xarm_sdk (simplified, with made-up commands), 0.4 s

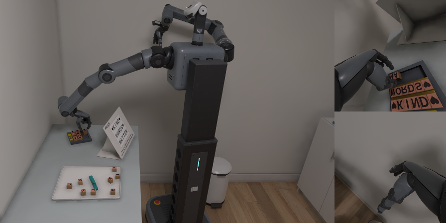R 498 86 551, 0 0 -100, 100 0 0, 96, tips 17 -13 122, 29 106 123, 6 107 125, -18 107 121. L 281 616 52, 1 -4 -100, -38 92 -4, 17, tips 16 -23 123, 26 -69 125, 6 -43 70, -13 -41 61. Base. Camera -1387 691 959, 85 -32 -42, -32 -94 8
right.set_servo_cartesian([498.3, 86.0, 550.8, -180.0, 0.0, 90.0])
right.set_gripper_position(850)
right.move_thumb(16.8, -12.7, 121.9)
right.move_index(29.1, 106.0, 123.5)
right.move_middle(5.6, 107.0, 124.6)
right.move_ring(-18.0, 106.8, 121.1)
left.set_servo_cartesian([280.8, 616.4, 51.9, -177.8, -0.2, -157.6])
left.set_gripper_position(149)
left.move_thumb(15.9, -22.8, 123.2)
left.move_index(25.5, -69.1, 125.3)
left.move_middle(5.6, -43.2, 69.5)
left.move_ring(-13.3, -41.2, 60.9)
base.move(0.0, 0.0, 0.0)

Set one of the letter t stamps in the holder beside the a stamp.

right.set_servo_cartesian([498.0, 85.6, 550.7, -180.0, 0.0, 90.0])
left.set_servo_cartesian([215.5, 626.9, 82.8, -177.8, -1.0, -139.3])
left.set_gripper_position(150)
left.move_thumb(16.5, -22.9, 123.3)
left.move_index(25.5, -69.9, 125.2)
left.move_middle(5.6, -43.6, 74.5)
left.move_ring(-13.3, -40.1, 66.0)
base.move(0.1, 0.0, 0.0)
